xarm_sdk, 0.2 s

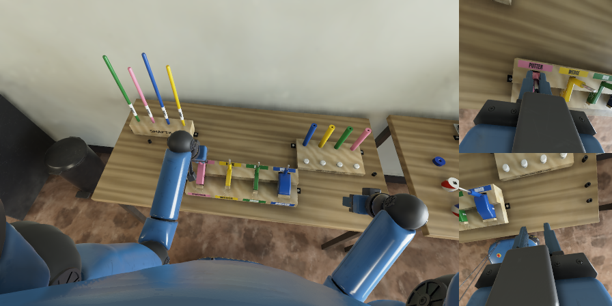R 378 -350 188, 41 1 -91, 1 -100 0, 34. L 518 171 113, 31 -9 -95, 0 -100 9, 14. Base. Camera 98 7 872, 52 6 -85, 11 -99 0
right.set_servo_cartesian([378.0, -350.1, 188.3, -179.8, -24.0, 0.2])
right.set_gripper_position(309)
left.set_servo_cartesian([518.2, 170.7, 112.6, 174.6, -18.0, 1.5])
left.set_gripper_position(125)
base.move(0.0, 0.0, 0.0)

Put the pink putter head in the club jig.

right.set_servo_cartesian([378.0, -349.8, 188.5, -179.8, -24.0, 0.2])
left.set_servo_cartesian([517.3, 169.7, 111.3, 176.4, -18.3, 0.9])
left.set_gripper_position(0)
base.move(0.1, 0.1, 0.0)
